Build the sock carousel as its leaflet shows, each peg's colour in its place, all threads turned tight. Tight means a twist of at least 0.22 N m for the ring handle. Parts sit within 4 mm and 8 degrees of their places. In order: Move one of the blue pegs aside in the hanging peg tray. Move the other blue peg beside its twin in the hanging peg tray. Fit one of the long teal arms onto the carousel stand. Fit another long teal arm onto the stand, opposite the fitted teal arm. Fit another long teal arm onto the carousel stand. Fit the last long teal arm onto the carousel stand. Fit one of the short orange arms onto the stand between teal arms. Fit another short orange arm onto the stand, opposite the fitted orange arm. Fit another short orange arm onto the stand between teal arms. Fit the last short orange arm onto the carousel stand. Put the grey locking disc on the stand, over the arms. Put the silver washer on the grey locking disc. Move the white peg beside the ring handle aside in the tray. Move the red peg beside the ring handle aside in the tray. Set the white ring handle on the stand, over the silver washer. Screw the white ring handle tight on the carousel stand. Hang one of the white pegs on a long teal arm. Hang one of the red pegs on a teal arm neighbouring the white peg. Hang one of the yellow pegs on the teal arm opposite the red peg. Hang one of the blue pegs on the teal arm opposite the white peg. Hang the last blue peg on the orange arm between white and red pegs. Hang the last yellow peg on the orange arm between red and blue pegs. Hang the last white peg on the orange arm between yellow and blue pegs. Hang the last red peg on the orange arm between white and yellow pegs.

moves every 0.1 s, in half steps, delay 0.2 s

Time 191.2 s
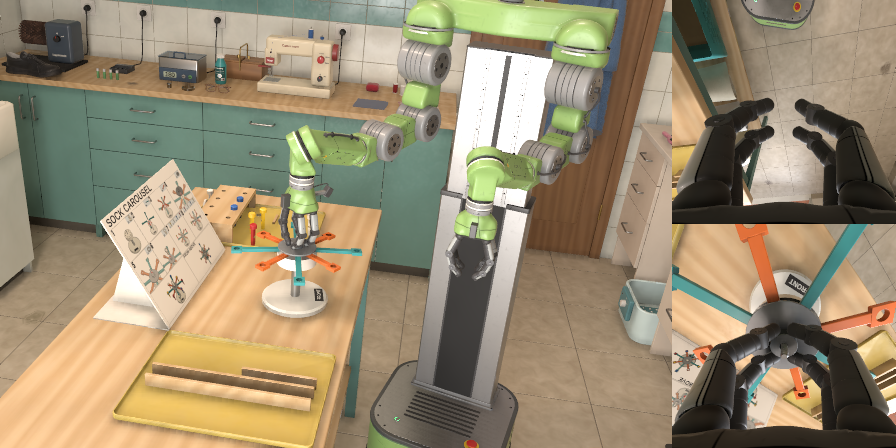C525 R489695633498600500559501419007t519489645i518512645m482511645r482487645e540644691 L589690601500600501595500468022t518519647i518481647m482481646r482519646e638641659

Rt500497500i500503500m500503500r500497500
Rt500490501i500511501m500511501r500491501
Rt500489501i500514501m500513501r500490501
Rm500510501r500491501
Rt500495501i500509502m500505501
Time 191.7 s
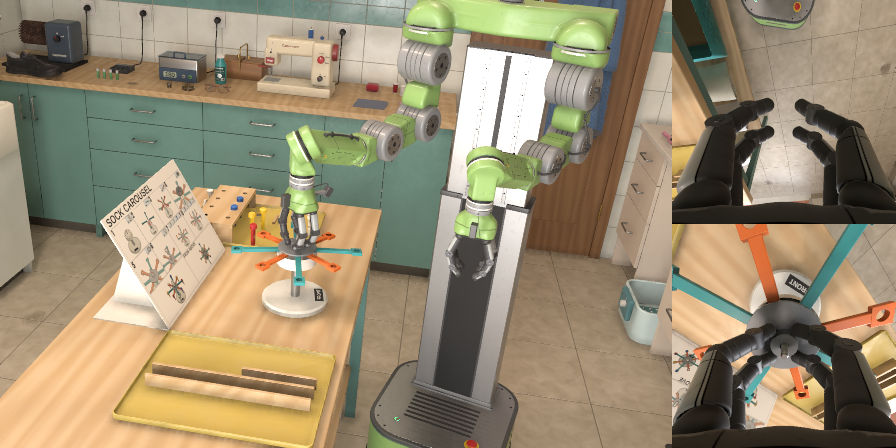C525 R489695633498600500559501419025t519479646i518521645m482521646r482480646e540644691 L590690601500600501595500468022t518519647i518481647m482481646r482519646e638641659

Ri500506501r500496500
Rr500497500
R502488502i500504501
R502468502i500502501r500500501
R502450500i500499500r500501500
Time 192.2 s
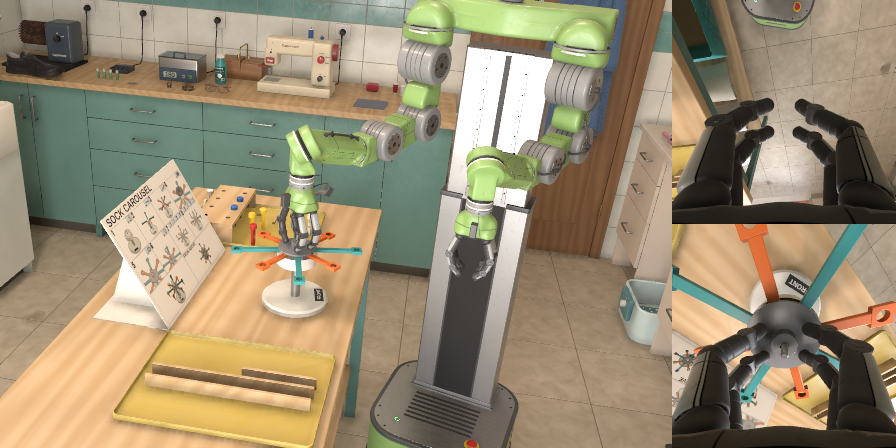C525 R489694633498600500559501419039t519474647i518529647m482526647r482473646e540644691 L590690601500600501595500468022t518519647i518481647m482481646r482519646e638642659

R504444500i500496500r500501500
R504456502
R502478502
hold
hold
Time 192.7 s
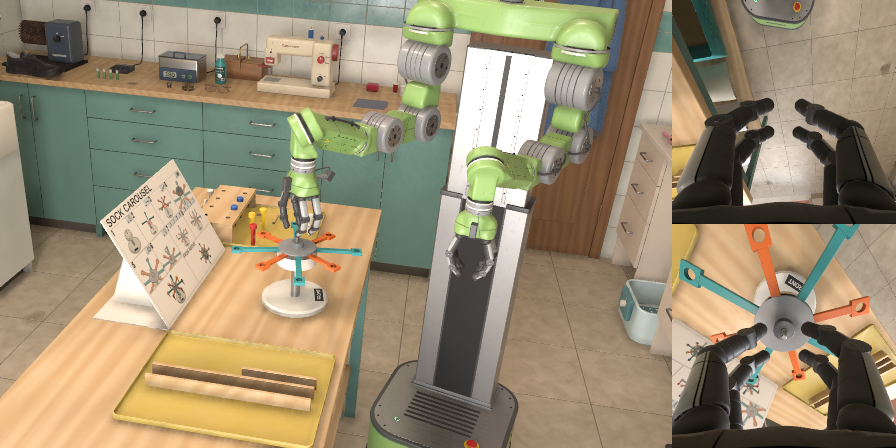C525 R489683633498600500559501419037t519474647i518527647m482526647r482474647e539638691 L590690601500600501595500468022t518519647i518481647m482481646r482519646e638641659

hold
Rt500498501i500502501m500503501r500498501
Rt500486503i500513503m500514503r500486503
Rt500471503i500530503m500531503r500469503
Rt500458500i500541500m500541500r500459500
Rt500469498i500535497m500535497r500465497
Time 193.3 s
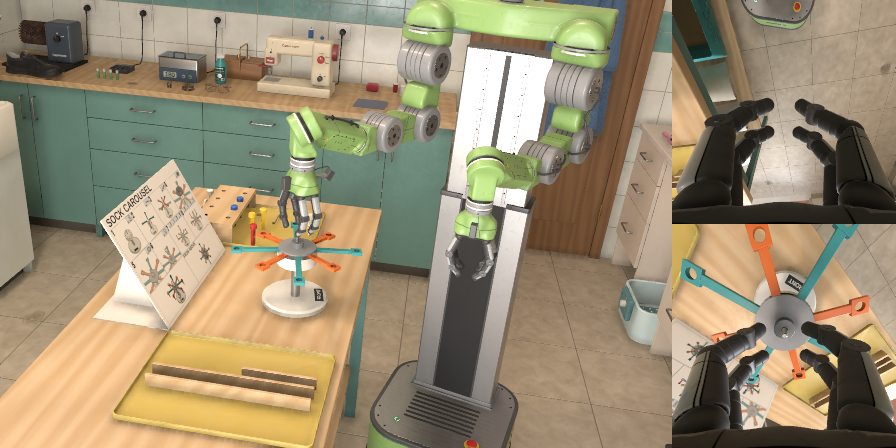C525 R489683633498600500559501419051t519466649i518533649m482533649r482467649e539638690 L589690601500600501595500468022t518519647i518481647m482481646r482519646e638641659

Rt500481496i500521496
Rt500491497
hold
Rt500498499i500501499
Rt500501500
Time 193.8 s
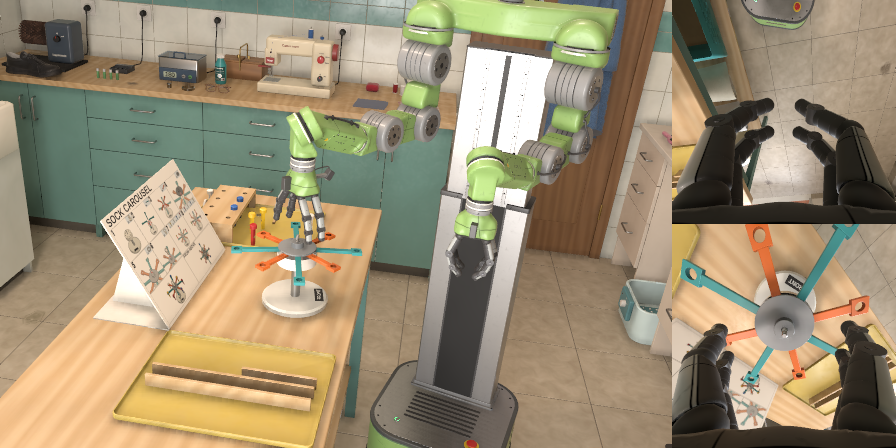C525 R489683633498600500559501419126t519426647i518573647m482573647r482427647e539638690 L589690600500600501595500468022t518519647i518481647m482481646r482519646e638641659

R500498508500506500500t500508500i500495499m500495499r500505499
R494496520500516500500t500513500i500489500m500489500r500511500
R484494538500530500500t500512500i500488500m500489500r500511500
R474494560500548500500t500509500i500488500m500489500r500511500
R468498576500562500500t500506500i500489500m500489500r500511500
